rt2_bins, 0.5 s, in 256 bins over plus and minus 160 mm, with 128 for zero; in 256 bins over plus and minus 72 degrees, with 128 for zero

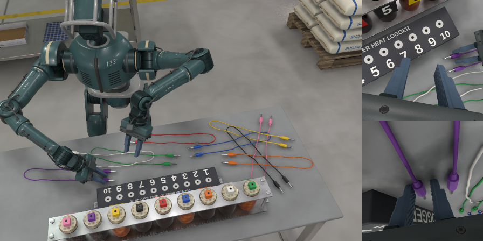R 515 31 836, 3 62 -79, -100 5 0, 23. L 518 177 1040, 43 -23 -88, -47 -88 0, 36. Base. Camera 1230 369 2050, -65 0 -76, 0 100 -1

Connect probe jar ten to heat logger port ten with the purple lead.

0 128 127 134 128 128 128 255 128 128 128 128 128 128 172 128 128 128
